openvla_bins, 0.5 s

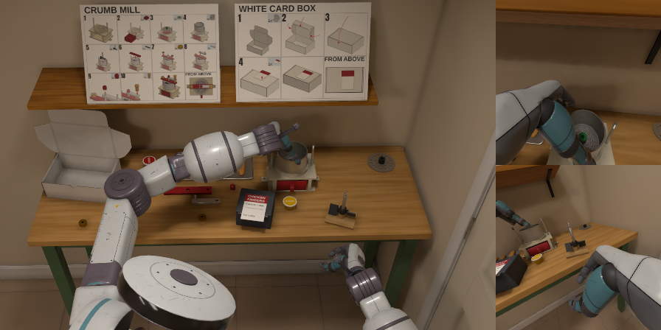R 257 299 1765, -56 20 80, 62 -53 57, 18, tips 22 31 153, 23 83 154, 9 54 92. L 140 -63 1941, 50 46 73, 37 65 -66, 84, tips 21 14 152, 21 -128 153, 9 -54 93. Base. Camera 2303, 1 -72 -69

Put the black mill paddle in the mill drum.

165 43 142 129 162 156 41 128 127 128 128 130 129 127 128 129 66 152 95 128 128 128 180 128 128 128 128 128 128 128 128 128 128 128 128
